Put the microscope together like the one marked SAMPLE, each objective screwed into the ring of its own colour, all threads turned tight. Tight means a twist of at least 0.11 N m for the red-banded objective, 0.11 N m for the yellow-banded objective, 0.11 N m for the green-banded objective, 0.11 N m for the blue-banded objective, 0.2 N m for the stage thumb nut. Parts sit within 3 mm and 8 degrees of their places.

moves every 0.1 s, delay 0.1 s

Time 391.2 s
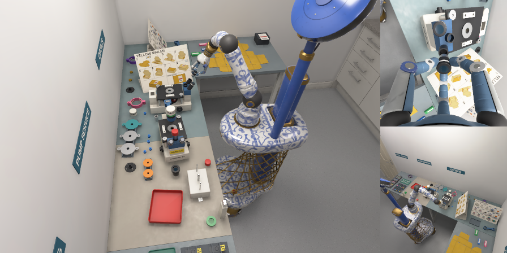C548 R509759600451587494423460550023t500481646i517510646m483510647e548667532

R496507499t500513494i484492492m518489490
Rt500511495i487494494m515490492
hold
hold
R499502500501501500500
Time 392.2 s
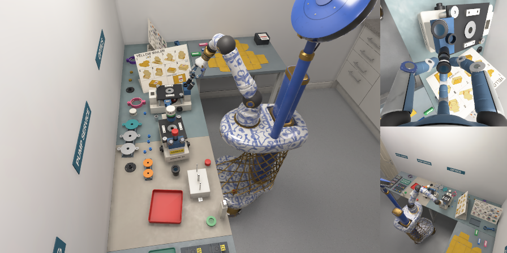C548 R506764600451587496424459550023t500481646i517511646m483510647e546668533

R497505499
hold
hold
hold
R496506499
R493512499501500500500
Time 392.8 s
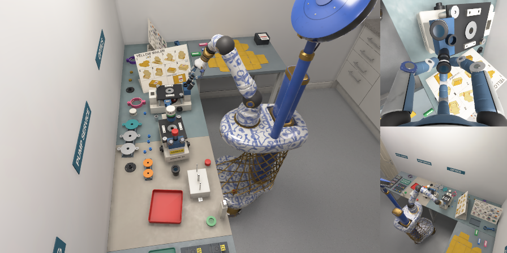C548 R505765600450587496424459550023t500481646i517511646m483510647e545669533

R494510500
hold
Rt500512495i487492493m517490490
Rt500513494i485491492m519489489
Rt500511496i488492494m515491492
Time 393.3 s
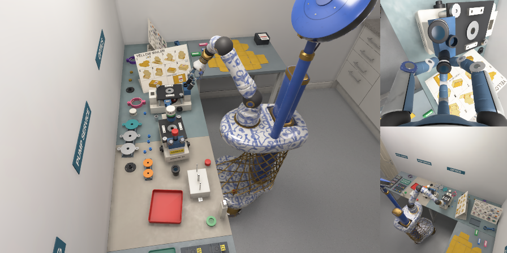C548 R503768600450587497424458549024t500480647i518511646m482510647e543670534

Rt500504499i496498499m505497498
Rt500499500i500501500m499500500
Rt500499500i501501500m499501500
Rt500498500i502501500m499501500
Rt500498500i502501500m499501500
Rt500494500i505503500m494503500
Rt500494499m494503499
Rt500495500m496502499
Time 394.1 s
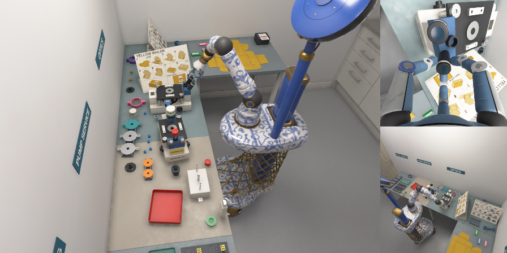C548 R503769600450587497424458549034t500475647i521513646m478512647e543670534

Ri502500500
hold
hold
R506489500e503496495
R512476500
R512465494499502499500
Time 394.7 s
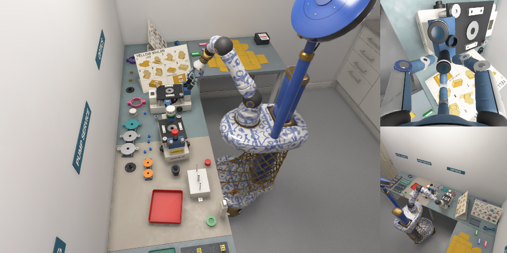C548 R505766600451587497424458549040t500472647i524514646m476514646e546668532

R506461486497505497500
R486473474495509495500
R466492465494513493500
R454508462493516491500e479507471
R452516464492519490500
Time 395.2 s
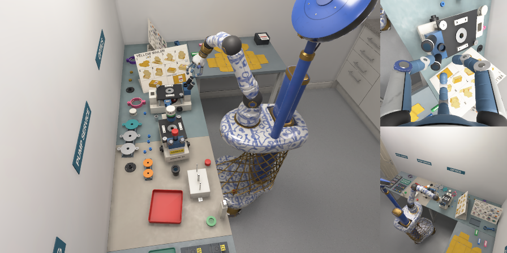C548 R498754588457590498430468564040t500472647i524514646m476514646e548664518

R452520466492522489500
R453522467493523489500
R453524468494524489500
R453526469494524489500e459540477
R455528470496524489500
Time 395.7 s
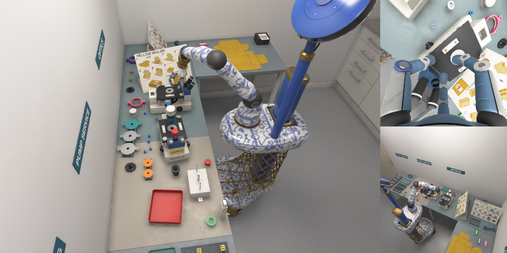C548 R472766569477597499459491591040t500472647i524514646m476514646e526680504

R456530471497523490500
R457532471498522491500
R458535473499520492500
R462539476499517494500
R468542479499514496500
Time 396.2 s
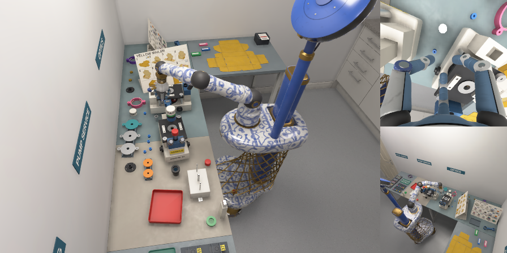C548 R450784553497600500496499600040t500472647i524514646m476514646e511706501

R478538486500508498500
R487531492500503500500e492527502
R494521497
R498513500
R500505501
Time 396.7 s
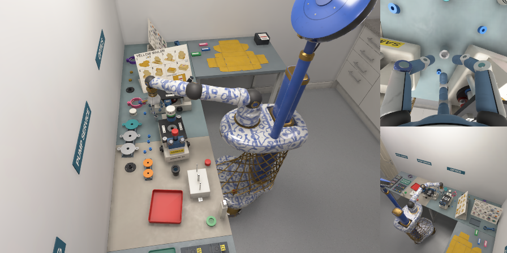C548 R441801547500600500507500600040t500472647i524514646m476514646e506719503

R500501501
hold
hold
R500509501
R500520501
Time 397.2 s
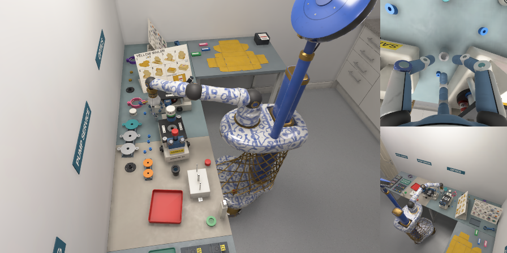C548 R441803547500600500507500600040t500472647i524514646m476514646e506720503

R500524501
R500521500
R500517500
R500512500
R500506500
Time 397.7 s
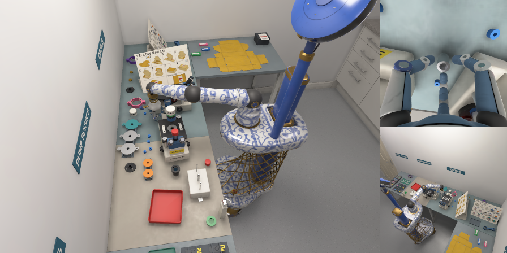C548 R441813548500600500507500600040t500472647i524514646m476514646e505725504

R500502500
hold
Rt500505500i496498500m504498500
hold
Rt500505500
Rt500505500i496498500m504498500
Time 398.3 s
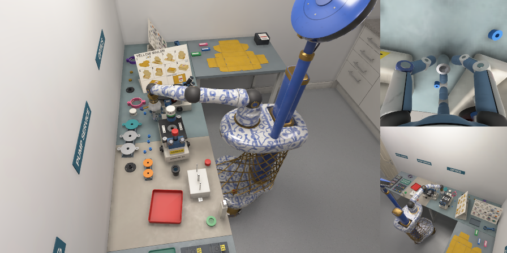C548 R441814548500600500507500600033t500476647i521512646m478512646e505725504

Rt500505500m504498500
Rt500505500i496498500m504498500
Rt500505500i496498500m504498500
Rt500500499i496498500m499500500
Rt500504498i496497498m505497498
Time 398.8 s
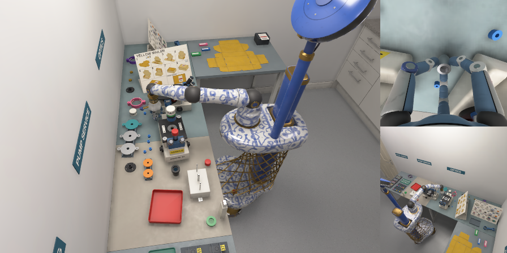C548 R441814547500600500507500600024t500482647i518510647m482511647e505725504

Rt500510495i489493494m513492493
Rt500515493i484491490m519489489
Rt500512495i487493493m515492492
Rm514491493
hold
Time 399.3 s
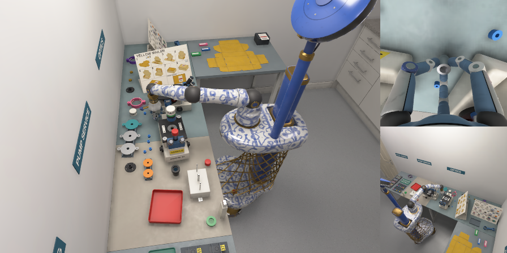C548 R441814548500600500507500600021t500483646i516509646m483510646e505725504

Ri487493493m515491492
Rt500512495i486493493m516490492
Rt500512494m516490491
R500496500t500513494i485492492
R500489500m517490491
R500487500m517489490
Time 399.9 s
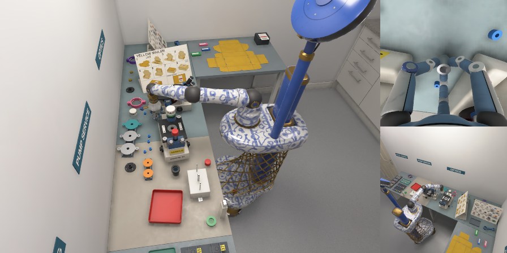C548 R441813548500600500507500600021t500483646i516509646m483510646e505724504

Ri484492491
R500498500t500514493m518489490
hold
Ri483491491m519488489
Rt500515493i483491490
Ri482490490e501489510
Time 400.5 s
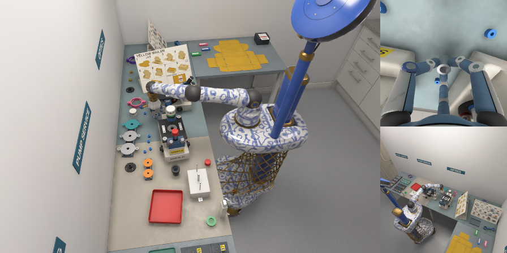C548 R441810548500600500507500600021t500483646i516509646m483510646e505723504

R501500500e503481516
Re503482518
R500499499e503485519
Re504486521
Re504489520
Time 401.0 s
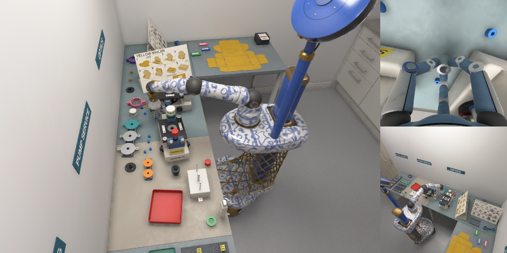C548 R441810548500600500507500600021t500483646i516509646m483510646e507716511

Re504491519
hold
hold
hold
R501488500
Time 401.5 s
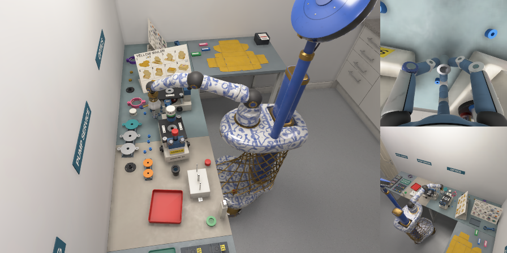C548 R441810548499600500507500600021t500483646i516509646m483510646e508712518

R502475502
R507461506500502500500
R512452510499504500500
R519449515499506500500
R526449521500508499500
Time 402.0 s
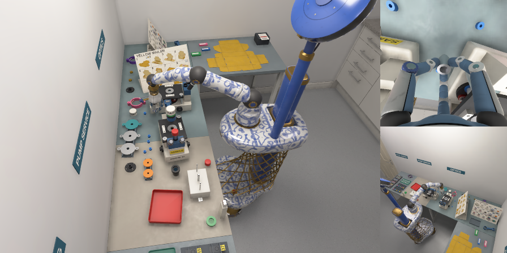C548 R445792551499600500511501599021t500483646i516509646m483510646e515697518

R532453526500509499500
R535458530500509499500
R538464532500509499500i482491490m520487488
R540467533500509499500
R543469535500509499500
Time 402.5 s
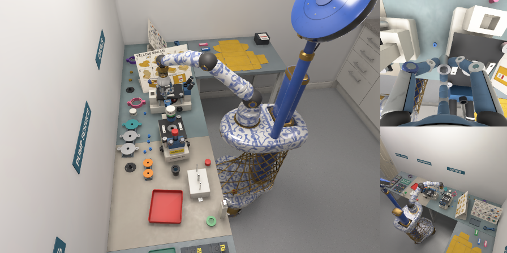C548 R461771564499600500525501597021t500483646i516509646m483510646e525683521

R544472536500509499500
R544477537500508499500
R544482537500506499500
R537494531500504499500
R529505524
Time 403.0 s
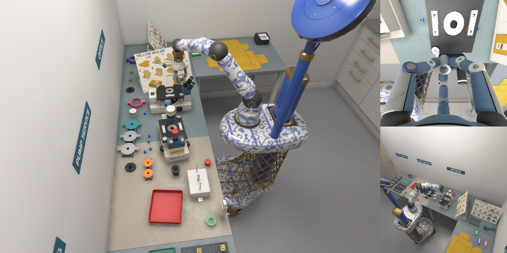C548 R486757585499600500540501592021t500483646i516509646m483510646e539671528

R516511513
R506511505
R501506501
R500502500
hold
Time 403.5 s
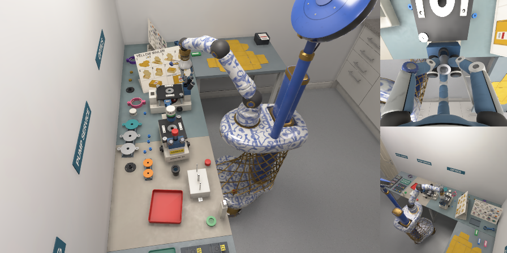C548 R492761590500600500541500591021t500483646i516509646m483510646e539672530

hold
R499503499
R499506499499500499500
R499507499
R499508499
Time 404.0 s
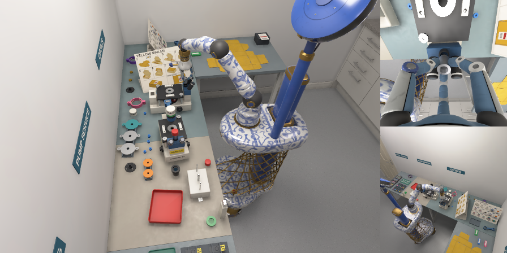C548 R492764590501600499541501591021t500483646i516509646m483510646e538673530

R500509499
R500509500
R500506501
hold
hold
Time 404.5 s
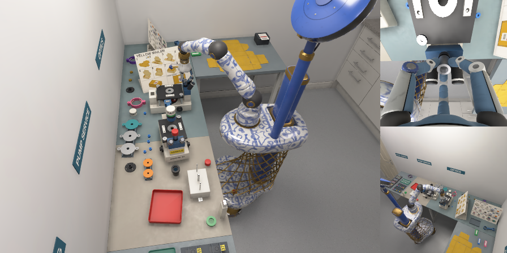C548 R492767590501600499541501591021t500483646i516509646m483510646e537674531

hold
R500504500
R500507500
R500505500
R500503500
hold
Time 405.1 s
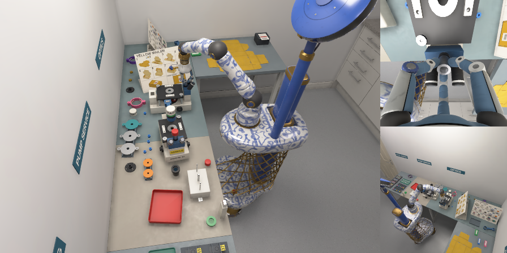C548 R492769590501600499541501591021t500483646i516509645m483510646e536674531

hold
R500502500
R500501500501500501500t499511495i487493493m516491492
R500500500t500504498i495497498m506497498
Rt500499500i501500500m499500500
R500501500t500499500i501501500m499500500
Rt500498500i501501500m498501500
Rt500498500i501501500m498501500
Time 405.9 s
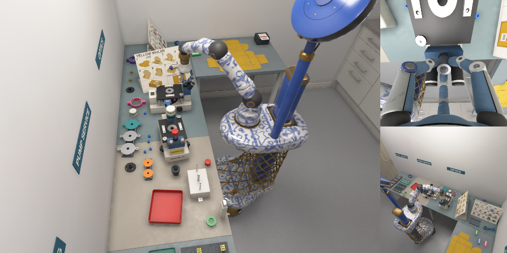C548 R492769590500600500541500591024t500481646i517510646m481511646e537674530

Rt500493500i505503500m495503500
Rt500493500i506503500
Ri504502500m497502500
hold
hold
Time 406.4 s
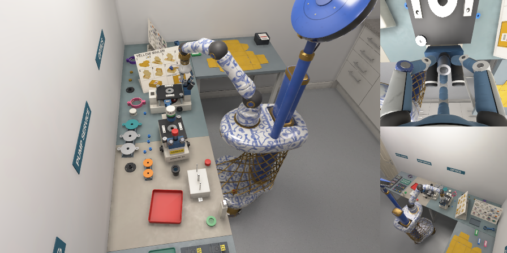C548 R492769590500600500541500591037t500473646i523513646m476514647e537674530

Ri501500501
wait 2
R499486499t500494500i505503500m495503500
R498472495t500493500
R496466479500498500500i505503500
R493465462500495500500
R491467450500491500500
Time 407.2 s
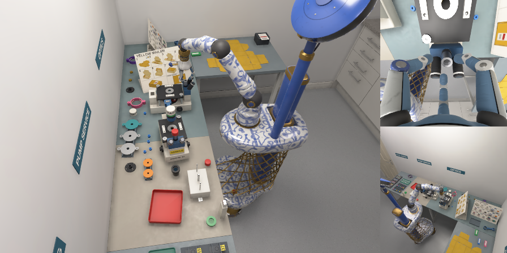C548 R490757584499600500539500592050t500467647i528516647m472516647e543668524

R491471444499486500500
R492475442499483499500
R492477440500482499500
R494479438499482500500
R496481438499481500500
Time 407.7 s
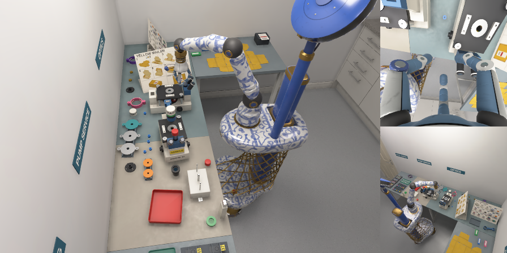C548 R486744556499600500515500599051t500466646i529516647m471516647e553661514

R498483439499481499500
R499483438499481499500
R502485438499482500500
R505488438499483500500
R508491438500483500500
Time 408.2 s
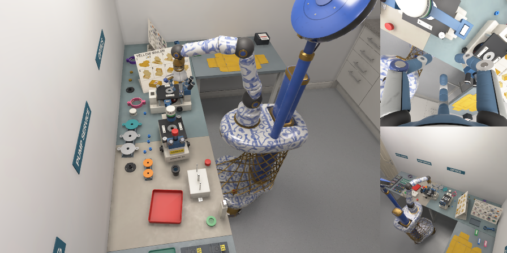C548 R486734519499600500477500597051t500466646i529516647m471516647e566656507

R509494437500483500500
R513498437499483500500
R515503439499483499500
R518508440499483500500
R520514442499483500500
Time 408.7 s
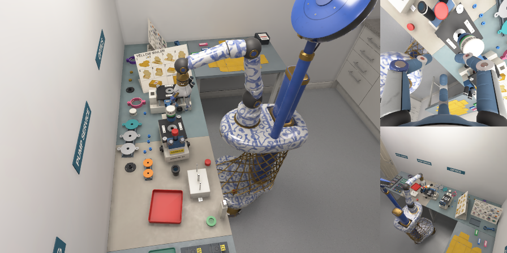C548 R493733485500600500447499585051t500466646i529516647m471516647e571655503

R523521445499483500500
R524529449499482500500
R525538456499482500500
R525544465499482500500
R525551474499483499500
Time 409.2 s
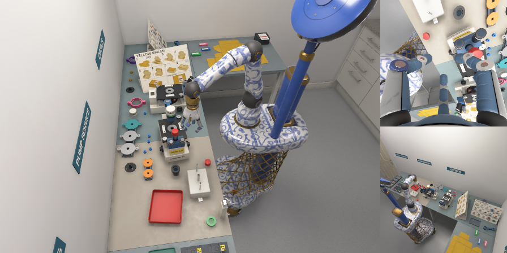C548 R506748457499600500422499563051t500466646i529516647m471517647e570656496

R524555483499484500500
R522558492499485500500
R523560498499486500500
R522560504499488500500
R520558508500491500500
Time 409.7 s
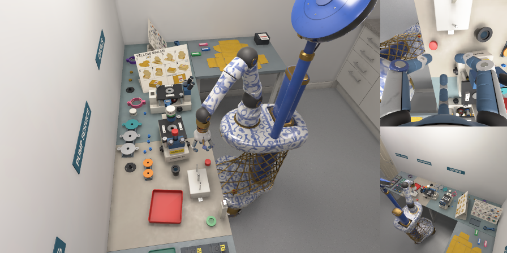C548 R519780451500600500408500538051t500466646i529516647m471517647e562660487

R517551510500495500500
R514542509
R510529507
R506516505
R504510503
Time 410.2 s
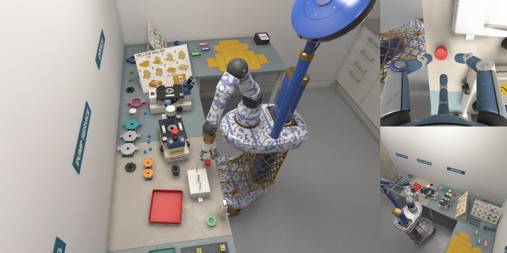C548 R526802455500600500405500532051t500466646i529516647m471517647e553667479

R503509503
hold
hold
R500500500
hold
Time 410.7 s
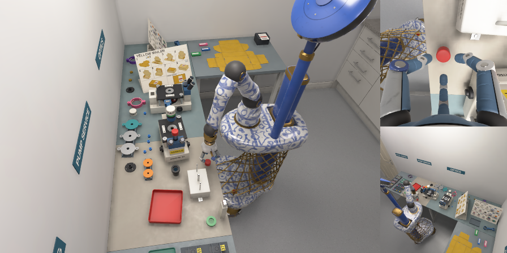C548 R527805456500600500405500532051t500466646i529516647m471517647e551668478

R500501500
R501510500
R501519499
R500522499
R500521500
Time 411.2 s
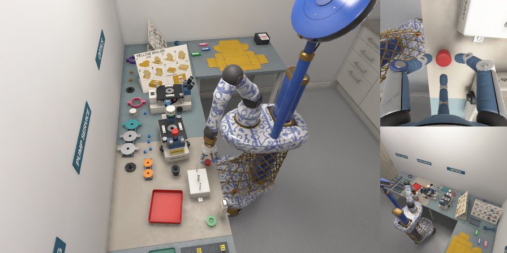C548 R527812455500600500405500532051t500466646i529516647m471517647e547673474

R500518501
R500513500
R500506500
R500501500
hold
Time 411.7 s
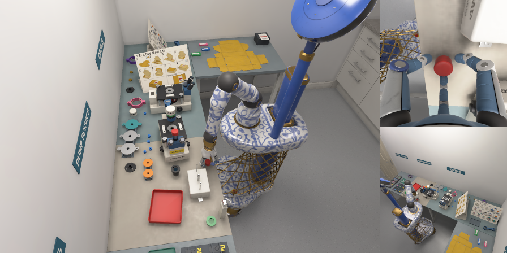C548 R527818456500600500405500532051t500466646i529516647m471517647e544677470

Rt500505500i495497500m504498500
hold
Rt500505500i495497500m504498500
Rt500505500i495497500m504497500
Rt500505500i495497500m504497500
Rt500505500i495497500m504497500
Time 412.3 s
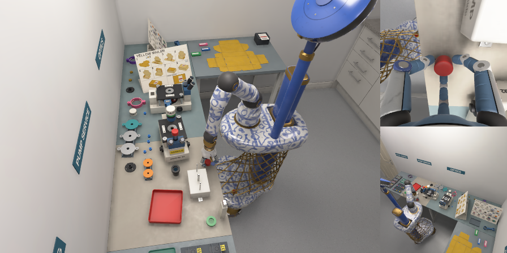C548 R527818456500600500405500532038t500473646i523513647m476514647e544677470

Rt500505500i495497500m505498500
Rt500503499i494497498m505497498
Rt500509496i487493493m513493494
Rt500515493i480489488m520488489
Rt500516493i479489488m521489489
Ri480489489
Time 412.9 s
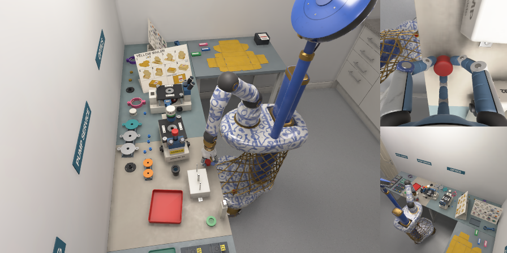C548 R527818456500600500405500532032t500476646i520511646m478512646e544677470

Rt500515493
hold
hold
R499488499
R497475497
